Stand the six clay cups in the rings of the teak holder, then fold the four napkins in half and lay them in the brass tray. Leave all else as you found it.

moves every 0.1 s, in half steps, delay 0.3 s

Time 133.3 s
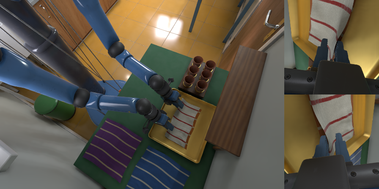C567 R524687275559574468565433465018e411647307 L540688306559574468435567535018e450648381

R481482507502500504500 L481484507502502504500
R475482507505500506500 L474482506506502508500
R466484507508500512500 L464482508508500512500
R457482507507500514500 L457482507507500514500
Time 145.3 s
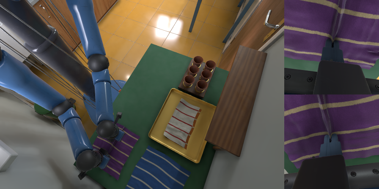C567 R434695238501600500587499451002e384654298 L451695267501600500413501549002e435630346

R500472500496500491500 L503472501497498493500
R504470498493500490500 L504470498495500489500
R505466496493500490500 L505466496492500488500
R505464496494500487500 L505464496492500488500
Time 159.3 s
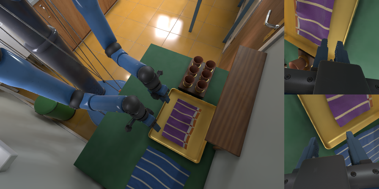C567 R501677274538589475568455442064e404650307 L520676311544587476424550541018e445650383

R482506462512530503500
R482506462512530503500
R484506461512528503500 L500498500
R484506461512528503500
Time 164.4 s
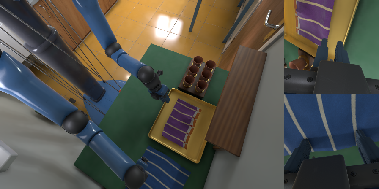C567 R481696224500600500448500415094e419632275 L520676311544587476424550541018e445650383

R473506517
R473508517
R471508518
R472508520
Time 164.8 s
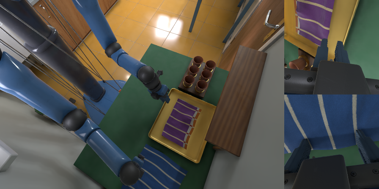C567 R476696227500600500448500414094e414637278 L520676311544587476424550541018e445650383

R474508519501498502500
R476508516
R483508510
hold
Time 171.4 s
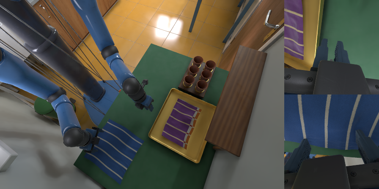C567 R422691259506600500479501402094e369656317 L496680301531594483418535544018e441649377

hold
L501498502
R500498500500500500493 L500498500500500500532
R502498499500496500500 L496500497
R504498494500492500500 L490502494501500502500
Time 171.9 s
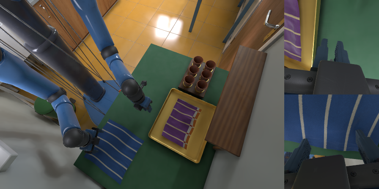C567 R423691258506600500482501402094e369656316 L494681300530594484417534545018e440649377

R506500490500486500500 L484504490502502504500
R507498486500478500493 L479504483502502504500
R509496482499472498500 L472506478503502505500
R512498479499468498493 L468506475503500505500
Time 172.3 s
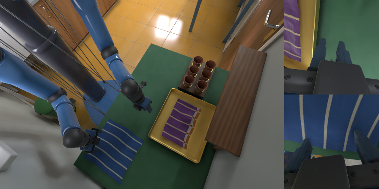C567 R423691258506600500485501401087e370656316 L493681299529594484417533545032e440649376

R512498479500468500500 L468506475503500505500
R512496479500468500493 L468508475505502506500
R512496479500466500500 L468508475505502506500
R512496479500466500493 L468506475503502505500
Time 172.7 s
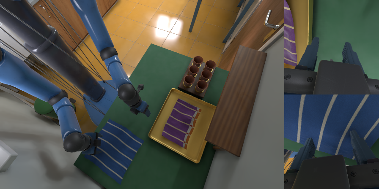C567 R425690254507600501505500400073e373656312 L487682295526595485416530546050e440647373

R512496479500468500500 L467506476503502505500
R512498479499468498493 L466506474503502507500
R512496479499468498500 L468506475503502507500
R510498480500468500500 L468506473503502505500
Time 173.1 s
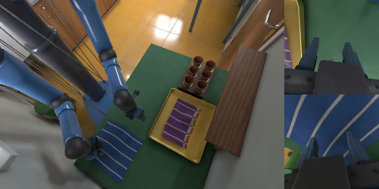C567 R428690249506600503530501405059e377656307 L480684289522597488416524548050e439645368

R512496479498468501500 L465506472503500505500
R510498480498468501500 L462508471503500507500
R510498480496468500500 L460506466503502507500
R510500480496470500497 L457508461503502507500
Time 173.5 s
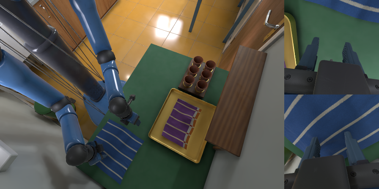C567 R431689245506600504553500415052e380655302 L473685283517598491415519550050e438643363

R510498480493472499497 L455508457504500509500
R508500481493474499497 L455508455504500509500
R508500483494476501497 L458506458503500507500
R507502486494480501500 L464506466503500507500
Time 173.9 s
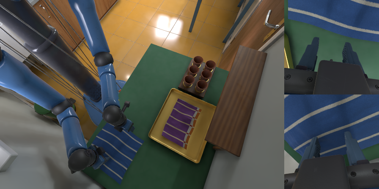C567 R433689240505600503572499431052e383654298 L464687276512599493415513551050e437638356

R504510489496486502500 L472512478503500507500
R500518496500490504500 L481520487503500507500
R497518499503496505500 L488520494503500507500
R496516502503500505500 L494516501503500505500
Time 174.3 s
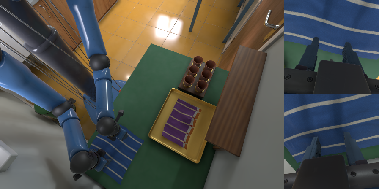C567 R435689236504600499583496445049e385654297 L455689267506600497414506551050e436631347

R498510501 L498510501502500504500
hold
hold
hold
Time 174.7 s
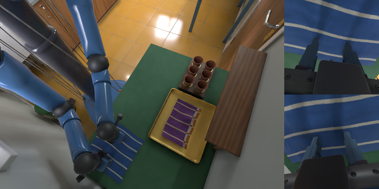C567 R435693235501600500586499449049e386653296 L452693265501600500414501551050e436627343

R499500503 L501500502
R501504502 L503504501
R500504500 L504506498
R500504500 L502506499
R500506500 L500504500
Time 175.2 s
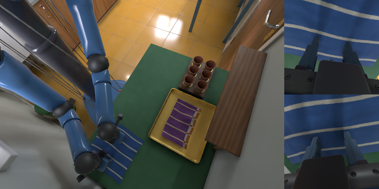C567 R435694236500600500586500449049e386653296 L452694265500600500414500551050e436627343

R500506500 L500506500
R500504500 L500506500
R500504500 L500504500
R498506501 L500504500
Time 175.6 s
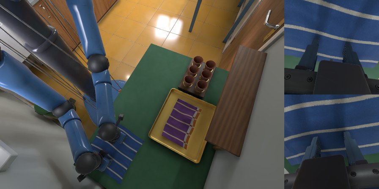C567 R435695236500600500586500449049e385653296 L452695265500600500414500551050e437626343

R498506501 L500506500
R500506500
hold
hold
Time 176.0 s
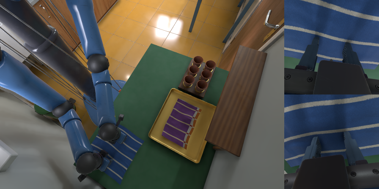C567 R435696236500600500586500449049e385653297 L453696265500600500414500551050e437626342

hold
hold
hold
R500506500500500500497 L500506500500500500497
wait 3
L500506500500500500497
R500506500500500500497
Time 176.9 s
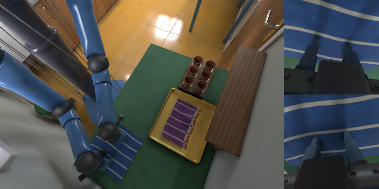C567 R435696236500600500586500449049e385653296 L452696265500600500414500551050e437626342

L500504500500500500497
R502506499500500500497 L500506500
L500506500500500500497
R500506500500500500497
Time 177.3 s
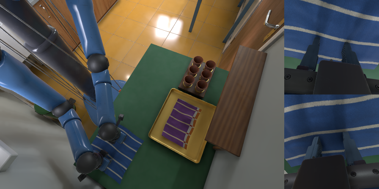C567 R434696236500600500586500449045e385653296 L452696265500600500414500551047e437626342

L502506499500500500497
R502506499500500500497
L500506500500500500497
R502506499500500500497
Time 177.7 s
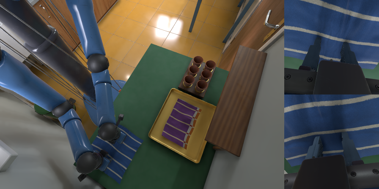C567 R434696236500600500586500449041e385653296 L452696265500600500414500551042e437626342

L500506500500500500497
R500506500502500499497
L502506499500500500497
R500506500500500500497
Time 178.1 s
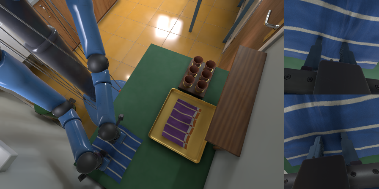C567 R435696236500600500586500449037e385653296 L452696265500600500414500551038e437626342

L502508499500500500497
R502506499500500500497
L500506500500500500497
R502506499500500500497
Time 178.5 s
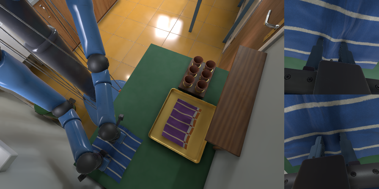C567 R434696236500600500586500449033e385653296 L452696265500600500414500551034e437626342

L502506499500500500497
R502508499500500500497
L500506500500500500497
R500506500500500500497
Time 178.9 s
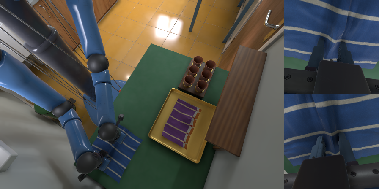C567 R435696236500600500586500448029e385653296 L452696265500600500414500551030e437626342

L502506499500500500497
R502506499500500500497
L501508502500500500497
R502506499500500500497
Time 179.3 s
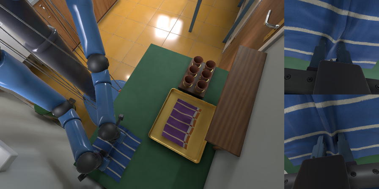C567 R434696236500600500586500448026e385653297 L452696265500600500414500551026e437626342

L502506499502500499497
R502506499500500500497
L502506499500500500497
R500506500502498499497
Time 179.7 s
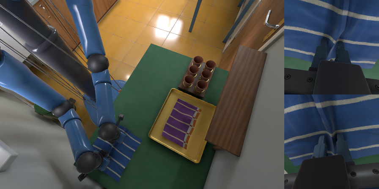C567 R435696236500600500586500448022e385653297 L452696265500600500414500551021e437626342

L501508502500500500497
R502506499500500500497
L501508502500500500497
R500508500500500500497
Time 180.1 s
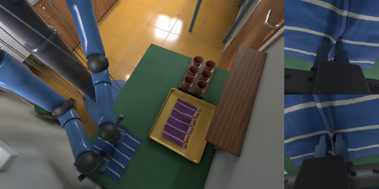C567 R435696236500600500586500449018e385653296 L452696265500600500414500551018e437626342

L503506501500500500497
R502506499500500500497
L502508499502500499497
R502506499500500500497
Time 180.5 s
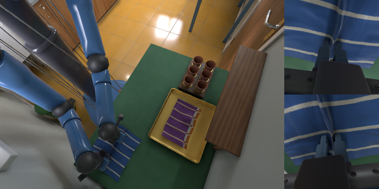C567 R434696236500600500586500449014e385653297 L452696265500600500414500551014e437626342

L500508500500500500497
R502506499500500500497
L501506502500500500497
R502506499500500500497
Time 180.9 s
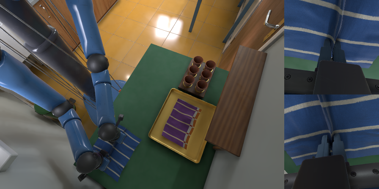C567 R434696236500600500586500449011e385653297 L452696265500600500414500551008e437626342

L501508502
L501508502500500500507
hold
hold
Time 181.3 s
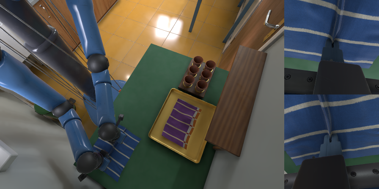C567 R435696236500600500586500449002e385653297 L452696265500600500414500551002e437626342

hold
hold
hold
hold
hold
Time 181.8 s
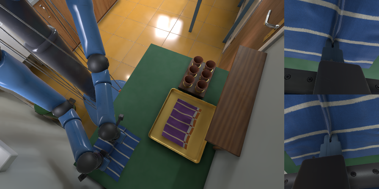C567 R435696236500600499586500449002e385653297 L452696265500600499414501551002e437626342

hold
R500498500499500498497 L501498502501500497504
R500490500498500496500 L501490502
R500480500497502495500 L500480500498502496500
R500474500497502495504 L500474500497502493500
R500472500497500493500 L500472500494500492500
R502470499496500491500 L502472499494500492500
R504468498495500489500 L504468498496500491500
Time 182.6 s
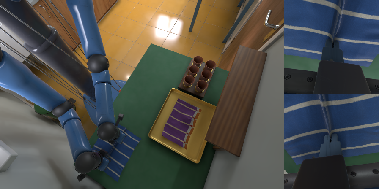C567 R435694236503600498586497448002e385654297 L453694265502600499414502552002e436628344

R505466496493498490500 L505464496495498489500
R506464495492498488500 L505464497494498487500
R507462497492500488500 L504464498491500486500
R508462498492500488500 L506462499491500486500
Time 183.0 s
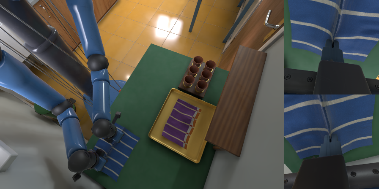C567 R435687235509599495585489448002e383654298 L453687265509600495415510552002e434631346

R509462500493498486500 L509462500494498487500
R513462500493498486500 L514462502494498487500
R519460502492498488500 L517460503491498486500
R528458507492498488500 L523458507491498486500
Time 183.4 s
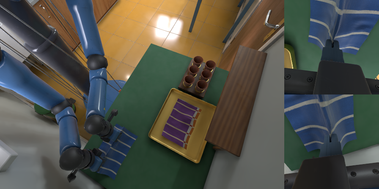C567 R437679235518598489584479450002e382654299 L454679264519598489416521550002e432633349

R531458510494498487500 L529458511494498487500
R535460512494498487500 L533460513495498489500
R535460512492498488500 L533462513495498489500
R532464511493498490500 L530466512495498489500
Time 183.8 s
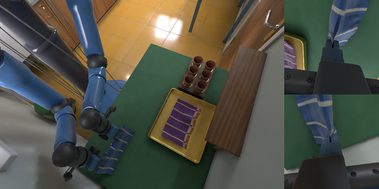C567 R441670235528595484582468453002e382654300 L458670265528595484418533547002e431635351

R528470509496498491500 L527470511496498491500
R521478508497498493500 L519478508497500493500
R513484505497500495500 L512484506497500495500
R505492502 L505492502
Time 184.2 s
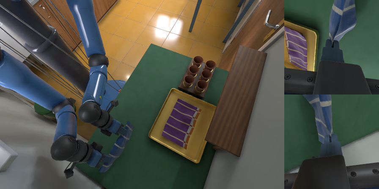C567 R448662238536591480580459456002e384654299 L465662268536591480420541544002e432637353

hold
R500500500 L500500500
hold
hold
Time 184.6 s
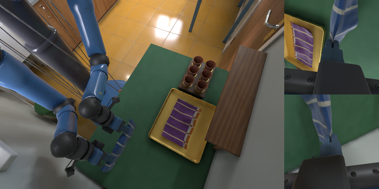C567 R452658239540589478578455457002e385654299 L468658269540589479422545543002e433637354

hold
R509498509499500498500 L508498507499500498500
R517498518 L517498518498500496500
R528496531498500496500 L531496532496500495500
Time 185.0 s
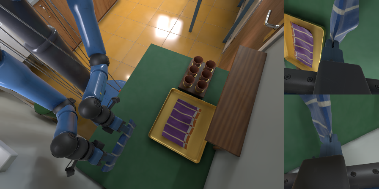C567 R452658239540589479578455457002e385654299 L468658269540589479422545543002e433637354

R540494543497500493500 L540496543495500494500
R547494548494500492500 L546496547497500493500
R548496550496500491500 L548494550497498493500
R550494549496500491500 L548494550496498491500
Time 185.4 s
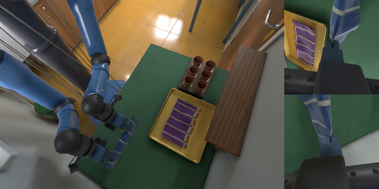C567 R455658243541588478577453457002e386654300 L472658273542588477423547543002e434640357

R550494549496500491500 L550496549496500491500
R548494550497498493500 L550496549496500491500
R548496550497498493500 L548494550496500491500
R551494551496500491500 L548494550496500491500
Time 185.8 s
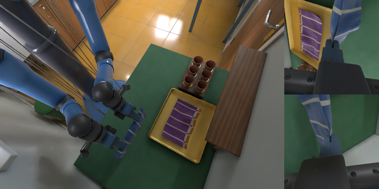C567 R466657254547585474574447459002e386655304 L482657283547585475426553541002e436645366

R550494549496500491500 L550494549494500492500
R553494546496500491500 L553494546494498492500
R557496542495500489500 L557496542496498491500
R561496535494500487500 L560496534495500489500
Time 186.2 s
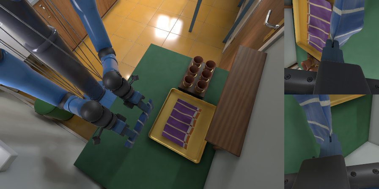C567 R477656265552581472571441461002e387655307 L493656294552581472429559539002e437649375

R564496527494498487500 L564498527494500487500
R568496519492498488500 L569498520493500486500
R570496513491500486500 L570498513491500486500
R570498509493500486500 L570498509491500486500
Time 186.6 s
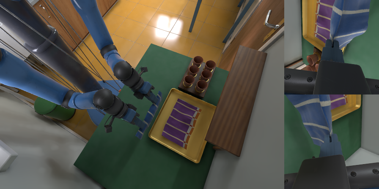C567 R490655274558576469566434464002e391654309 L506655304557576469433565536002e438651382

R571500506492500484500 L571498506492500484500
R571500500492500484500 L571500500492500484500
R569500496492500484500 L569500496491500485500
R564502490491500485500 L564500490491500485500
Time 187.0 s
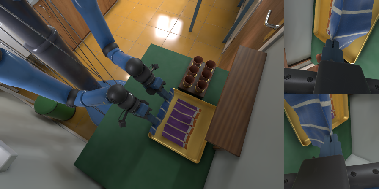C567 R505654277565568465560426468002e398652310 L521654307564568464440574532002e441651385

R561504484491500485500 L561504484492500484500
R558506477492500484500 L557506480492500484500
R553508473492500484500 L554506474491500485500
R549508472491500486500 L549508472491500486500
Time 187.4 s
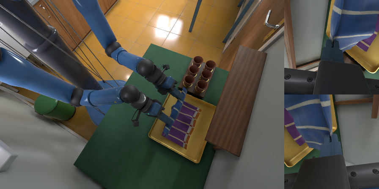C567 R521655277572557461550418473002e404650310 L537655306572557460449582527002e445650385

R544508472492500488500 L545508474494500487500
R537510476496500491500 L538508478496500491500
R533508480497500493500 L533508480497500493500
R527508483497500495500 L527508483496500495500
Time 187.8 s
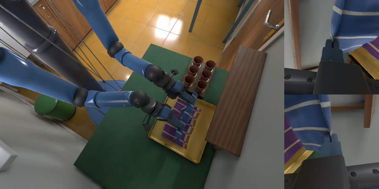C567 R533656272578546458541411478002e410647308 L549656301578546457459589522002e449648382

R527508483498500496500 L528508485496500495500
R527510483498500496500 L528510485
R528510485 L528510485499500498500
R528512485499500498500 L528510485499500498500
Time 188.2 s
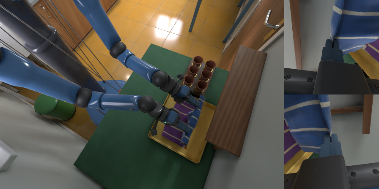C567 R542659267581540456535408481002e417643306 L558659296580540456465592519002e455645378

R526512485 L526510485499500498500
R521508488499500498500 L521508488499500498500
R514504493 L514506493
R507502497 L507502497
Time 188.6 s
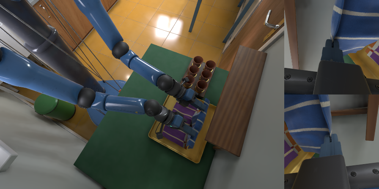C567 R547661264581538456534408481002e421641305 L564661293581538456466592518002e458642375

hold
R498498501
hold
hold
